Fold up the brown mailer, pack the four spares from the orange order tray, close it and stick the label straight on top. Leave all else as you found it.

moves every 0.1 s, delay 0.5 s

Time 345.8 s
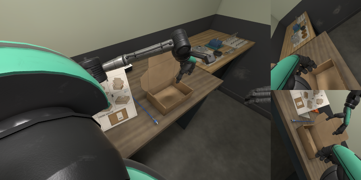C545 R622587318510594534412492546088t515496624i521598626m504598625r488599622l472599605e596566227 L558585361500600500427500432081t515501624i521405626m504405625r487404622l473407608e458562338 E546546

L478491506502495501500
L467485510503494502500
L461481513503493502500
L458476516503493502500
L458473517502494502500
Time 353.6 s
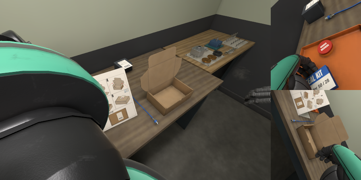C545 R622587318510594534412492546088t515496624i521598626m504598625r488599622l472599605e596566227 L398644395500600500453500412055t515488624i521417626m504418625r487417622l473418609e413536325 E546546

Lt501478497i500510500m500506499
L500492500i500510499
L500480500t500479497i500512499m500508499l500501500
L502466500
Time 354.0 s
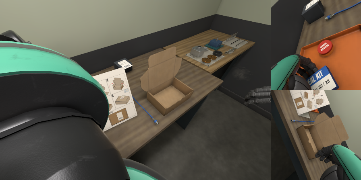C545 R622587318510594534412492546088t515496624i521598626m504598625r488599622l472599605e596566227 L398644395500600500453500412055t515489624i521420625m504418625r487421622l473424609e413536325 E546546

L505456500
L513451501502499500500
L522452502503499499500
L532456502504499499500
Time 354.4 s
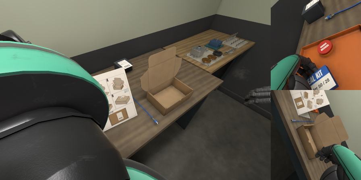C545 R622587318510594534412492546088t515496624i521598626m504598625r488599622l472599605e596566227 L398643395501600500452500412050t516485624i521420625m504420625r487420621l473422609e413535325 E546546

L539462502505498498500
L544468503506498498500
L546473503506498498500
L548475503506498498500
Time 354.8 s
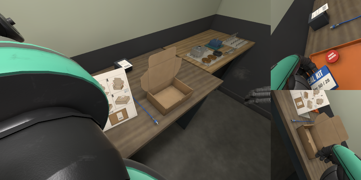C545 R622587318510594533412493546088t515496624i521598626m504598625r488599622l472599605e596566227 L401626395500600502453501412050t516485624i521420625m504420625r487420621l473423609e412518323 E546546

L549477502506498498500
L550478502506498498500
L550479502506498498500
L550479502506498498500e480530487
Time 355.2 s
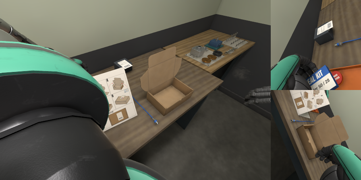C545 R622587318510594534412492546088t515496624i521598626m504598625r488599622l472599605e596566227 L416610397501600509456509411050t516485624i521420625m504420625r487420621l473423609e412503317 E546546

L550479502507498499500e488529496
L551479502507498499500
L552479501506498498500
L551478500505498498500
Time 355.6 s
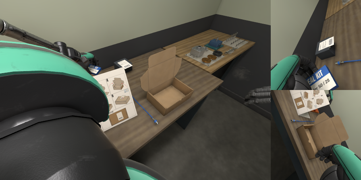C545 R622587318510594533412492546088t515496624i521598626m504598625r488599622l472599605e596566227 L436600399503598518459518410050t516485624i521420625m504420625r487420621l473423609e406502308 E546546

L550478499505498499500
L550477498505498499500
L549477496504499499500t499479497r501503500
L548475494
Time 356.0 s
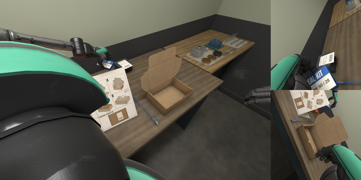C545 R622587318510594534412492546088t515496624i521598626m504598625r488599622l472599605e597566227 L458591400504596527462527411050t516485624i521420625m504420625r487420621l473423609e400514305 E546546

L546473491
L544470486499500501500
L540468481497501501500
L535469474494504502500
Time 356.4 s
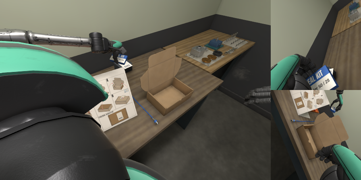C545 R622587318510594534412493546088t515496624i521598626m504598625r488599622l472599605e596566227 L479581400505594534465534412050t516485624i521420625m504420625r487420621l473423609e403520312 E546546

L531473469492507502500
L530485467493508502500
L530499469495509502500
L532513473498510501500
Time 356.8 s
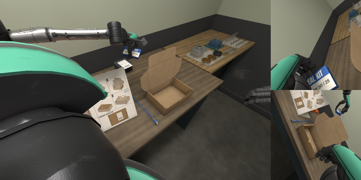C545 R622587318510594533412493547088t515496624i521598626m504598625r488599622l472599605e596566227 L499570396504593535466535413050t515486625i521420625m504420625r488420622l473423609e410526322 E546546

L535525477501510500500
L535534481502511499500
L534539485502511499500
L530543489500511500500e519514509
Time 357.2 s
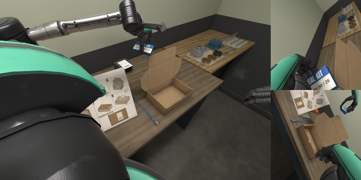C545 R622587318510594534412493546088t515496624i521598626m504598625r488599622l472599605e596566227 L512560384504596526458526413050t515486625i521420625m504420625r488420622l473423609e417529329 E546546

L527546492498511501500e518514508
L522548497496511502500e516515506
L517552500493512504500e516515505
L512553504491511505500
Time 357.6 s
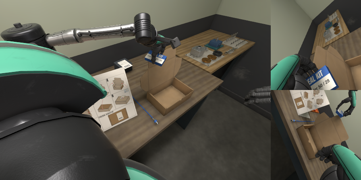C545 R622587318510594534412493546088t515496624i521598626m504598625r488599622l472599605e596566227 L527569374507596525445525420050t515486625i521420625m504420625r488420622l473423609e424534334 E546546

L507553506489510506500
L503554506490509505500t501479496m501507499r500503500
L501554506492507504500
L500554504494504503500
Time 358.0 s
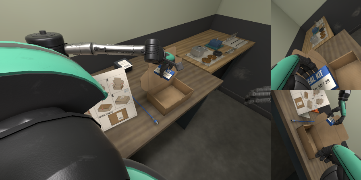C545 R622587318510594534412492546088t515496624i521598626m504598625r488599622l472599605e596566227 L539588371509597521433522429050t515486625i521420625m504420625r488420622l473423609e432541338 E546546

L500552503497502502500
L499547501499501500500
L499538501e510512498
L499529500500500500500
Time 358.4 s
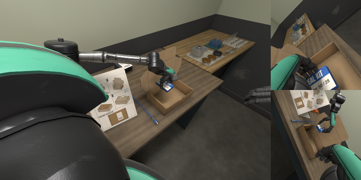C545 R622587318510594534412493546088t515496624i521598626m504598625r488599622l472599605e596566227 L543611372503600506421506439050t515486625i521420625m504420625r488420622l473423609e439547339 E546546

L499519500
L499513500
L500507501
L500504500
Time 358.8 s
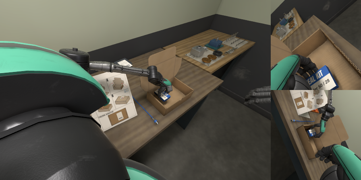C545 R622587317510594534412493547088t515496624i521598626m504598625r488599622l472599605e596566227 L543633373500600500418500442050t515486625i521420625m504420626r488420622l473423609e445555339 E546546

hold
hold
Lt501489499i500505500m500504500r500502500
Lt500501500i500501500m500501500r500501500
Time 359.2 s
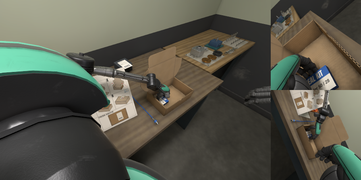C545 R622587318510594534412492547088t515496624i521598626m504598625r488599622l472599605e596566227 L543642373500600500418500442050t515486625i521420625m504420626r488420622l473423609e449558338 E546546

Li500499500m500499500r500499500l500499500
Lt500501500i500498500m500498500r500498500l500498500
Lt500501500i500498500m500497500r500497500l500497500
Lt500502500i500497500m500497500r500497500l500496500
Lt500509500i500492500m500493500r500492500l500488500
Lt500511500i500489500m500490500r500489500l500486498
Li500492500
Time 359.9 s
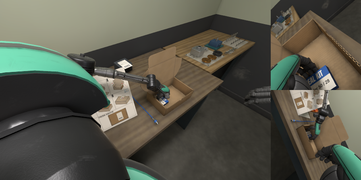C545 R622587318510594534412492546088t515496624i521598626m504598625r488599622l472599605e596566227 L543643373500600500418500442054t515488625i521419625m504419626r487419622l473423609e449559338 E546546

Ll500496498
hold
hold
hold
L500499500
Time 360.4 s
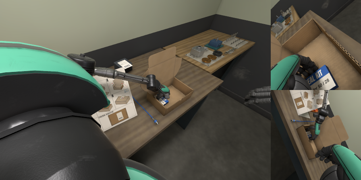C545 R622587318510594534412492546088t515496624i521598626m504598625r488599622l472599605e596566227 L543643373500600500418500442068t515495625i521411626m504412626r487411622l473410609e449559338 E546546

L500492500
L500481500
L499467500
L498456499
L496448498500499501500
L493446495500498501500
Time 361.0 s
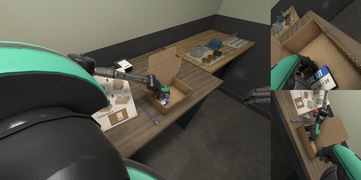C545 R622587318510594534412492546088t515496624i521598626m504598625r488599622l472599605e596566227 L543643373500600500418500442077t515500625i521407626m504407626r487406622l474410609e449559338 E546546

L489446491500497502500
L484448488500496503500
L480449486500495503500
L476451485501494503500
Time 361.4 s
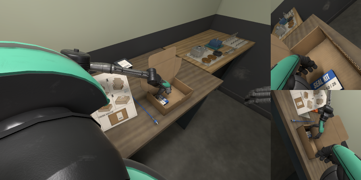C545 R622587318510594534412492546088t515496624i521598626m504598625r488599622l472599605e596566227 L542631373500600500418500442077t515500625i521407626m504407626r487406622l474409609e445554339 E546546

L473452486501493503500
L471453489501492504500
L469454495502490503500
L468455503502489502500
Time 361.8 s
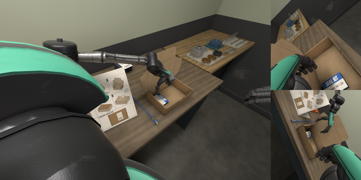C545 R622587318510594534412492546088t515496624i521598626m504598625r488599622l472599605e596566227 L538609369498600501421499439077t515500625i521407626m504407626r487406622l474409609e437545339 E546546

L467459513503488502500
L467464524504487501500
L467470533504486499500
L467477539504485498500
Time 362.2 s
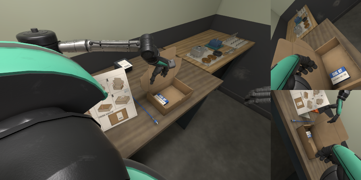C545 R622587318510594534412492546088t515496624i521598626m504598625r488599622l472599605e596566227 L527589364494600503428497431077t515500625i521407626m504407626r487406622l474409609e427537336 E546546

L466485542503484497500
L464493541502483497500
L460500538501483497500e488497490
L456506534500482497500e488497488
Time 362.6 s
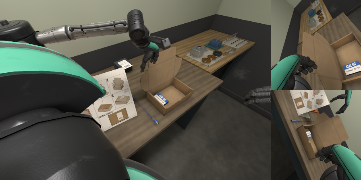C545 R622587318510594534412492546088t515496624i521598626m504598625r488599622l472599605e596566228 L513571369491599507440500420077t515500625i521407626m504407626r487406622l474409609e418530330 E546546

L454512528499481497500e487497487
L452518522499481497500
L451522517498482498500
L452525514498482498500
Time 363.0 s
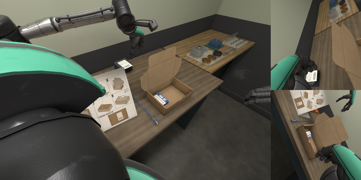C545 R622587318510594534412492546088t515496624i521598626m504598625r488599622l472599605e596566227 L498565385494599509461506408077t515500625i521407626m504407626r487406622l474409609e413527326 E546546

L453528511498482498500
L453530509499482499500
L454531507499482499500
L455532506499482499500
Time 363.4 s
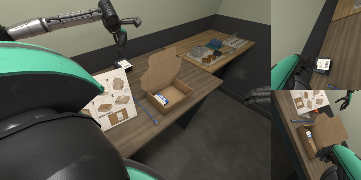C545 R622587318510594534412492546088t515496624i521598626m504598625r488599622l472599605e596566227 L479569398497600506487505401077t515500625i521407626m504407626r487406622l474409609e408525320 E546546

L455532505499482499500
L456533504499483500500
L457533504500483500500
L460532504500484500500
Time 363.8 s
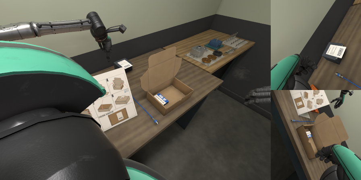C545 R622587318510594534412492546088t515496624i521598626m504598625r488599622l472599605e596566227 L459581402499600502513502401077t515500625i521407626m504407626r487406622l474409609e404523315 E546546

L464529503501485500500
L470525502501488501500
L479517502500492501500
L491507500500496501500
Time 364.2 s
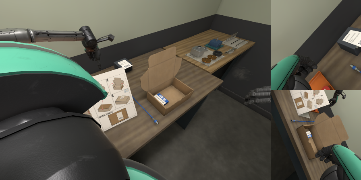C545 R622587318510594534412492546088t515496624i521598626m504598625r488599622l472599605e596566227 L440595405500600500538500408077t515500625i521407626m504407626r487406622l474409609e404522314 E546546

L498501500
hold
hold
L501513500t500496500i500504500m500504500r500504500l499501500
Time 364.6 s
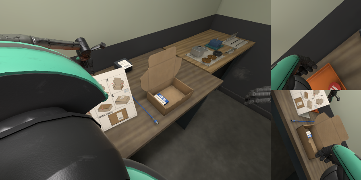C545 R622587318510594534412492546088t515496624i521598626m504598625r488599622l472599605e596566227 L425608406500600500557500418077t515500625i521407626m504407626r487406622l474409609e405523315 E546546

L501528500
L501541500t500496500i500504500m500504500
L500547500t500499500i500499500m500500499r500503500
L501546500t500489500i500506500m500503499
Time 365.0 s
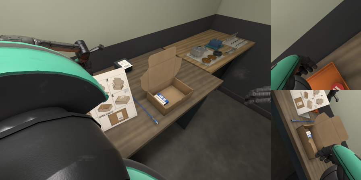C545 R622587318510594534412492546088t515496624i521598626m504598625r488599622l472599605e596566227 L422610406500600500560500420077t515500625i521407626m504407626r487406622l474409609e405524316 E546546

L501540500t500499500i500502500m500502500
L500531500t500489500i500506500m500504500
L500523499t500503500i500499500m500501500l499496499
L500517499
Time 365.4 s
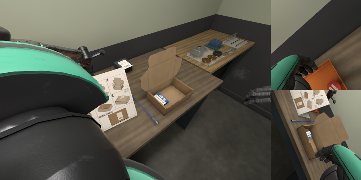C545 R622587318510594534412492546088t515496624i521598626m504598625r488599622l472599605e596566228 L423620406500600500560500420070t515496625i521411626m504411626r487410622l474414610e408527320 E546546

L500513500m500499500l499497499
L500508500
hold
hold
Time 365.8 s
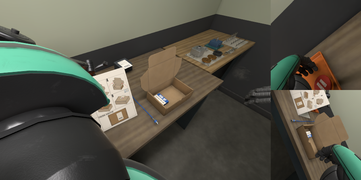C545 R622587317510594534412492546088t515496624i521598626m504598625r488599622l472599605e596566227 L423638406500600500560500420062t515491625i521414626m504413625r487412622l474414610e414534326 E546546

hold
Lt500496500i500504500m500505500r500504500l500506500
hold
Li500504500m500505500r500504500l500505500
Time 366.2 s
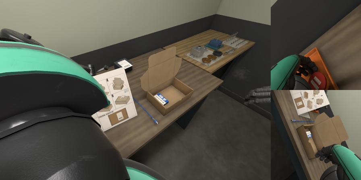C545 R622587318510594534412492546088t515496624i521598626m504598625r488599622l472599605e596566227 L423644406500600500560500420064t515493625i521414626m504413625r487412622l473411609e416537328 E546546

Lt500497500i500505500m500505500r500505500l500505500
Lt500497500i500505500m500505500r500505500l500505500
Lt500496500i500505500m500505500r500505500l500505500
Lt500496500i500505500m500505500r500505500l500505500
Lt500496500i500506500m499500500r500505500l500505500
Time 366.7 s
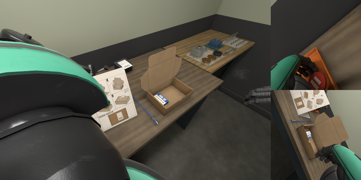C545 R622587318510594534412492546088t515496624i521598626m504598625r488599622l472599605e596566227 L423644406500600500560500420057t515490625i521417626m504417625r487415622l473416609e416537328 E546546

Lt500501500i500502500m500499500r500506500l500505500
Lt500493499i500503499m500502499r500505500l500502500
Lt501484498i499507499m500505499
Lt501478496i499510498m500506499
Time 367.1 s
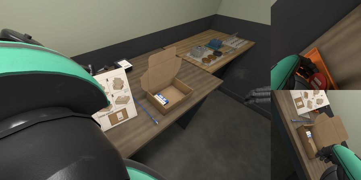C545 R622587318510594534412492546088t515496624i521598626m504598625r488599622l472599605e596566227 L423644406500600500560500420050t515487625i521422626m504422625r488421622l473422609e417537328 E546546

L500492500m500506499
L500479500t501479496i500513497m500508498r500503500l500502500
L501465500t501480496m501509498
L503454500500501500500
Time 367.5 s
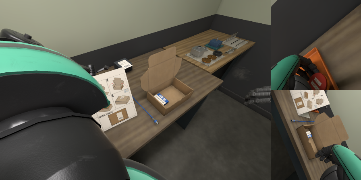C545 R622587318510594534412492546088t515496624i521598626m504598625r488599622l472599605e596566227 L423644406500600500560500420048t515486625i521424625m504423625r488427622l473427609e416537328 E546546

L510448500499503500500i499513498e482483483
L519449501499505500500e486488485
L530454502498507500500e492494491
L539460503498510500500
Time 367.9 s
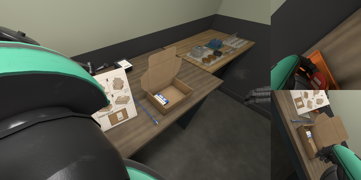C545 R622587317510594533412492546088t515496624i521598626m504598625r488599622l472599605e596566227 L423638406500600500560500420045t515484624i521424625m503423625r488430622l473427609e415535327 E546546

L546467503498512501500
L548472502498512501500
L551474501498513500500
L551475500498514500500
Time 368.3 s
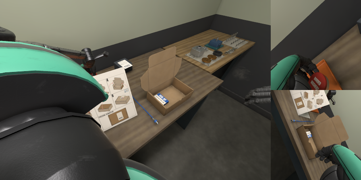C545 R622587318510594534412492546088t515496624i521598626m504598625r488599622l472599605e597566228 L429617407499600500556500417046t515484624i521424625m504423625r488431622l473428609e408528320 E546546

L551475499498514501500
L551474497498514501500
L550473494499515500500
L548471491500516499500
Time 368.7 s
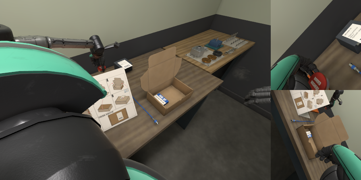C545 R622587318510594533412493546088t515496624i521598626m504598625r488599622l472599605e596566227 L448604408498600497541499409046t515484624i521424625m504423625r488431622l473428609e409528321 E546546

L544469487500516499500
L541467483501517498500
L538465478502517497500
L535464474503517496500
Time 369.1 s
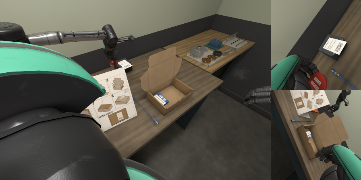C545 R622587318510594533412493546088t515496624i521598626m504598625r488599622l472599605e596566227 L469593407496600496522497402046t515484624i521424625m504423625r488431622l473428609e414530326 E546546

L532466469503516496500
L530469464503515496500
L530476461502515496500
L532484459502515496500
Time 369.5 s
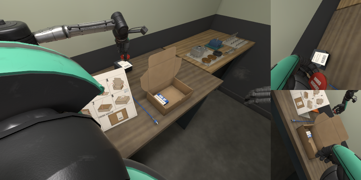C545 R622587318510594533412492546088t515496624i521598626m504598625r488599622l472599605e596566227 L487580401497600498497498400046t515484624i521424625m504423625r488431622l473428609e417531329 E546546

L535496459502514497500
L538508462502513498500
L540520469501512499500
L541528477500512500500
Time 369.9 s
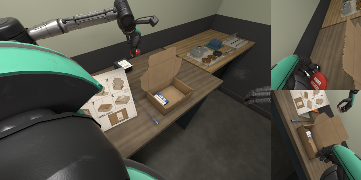C545 R622587318510594533412492546088t515496624i521598626m504598625r488599622l472599605e596566227 L501566388502600503474504403046t515484624i521424625m504423625r488431622l473428609e416529328 E546546

L541533485499512500500e526512517
L541537491499512501500e531512517
L540539497499512501500
L538541500499511501500
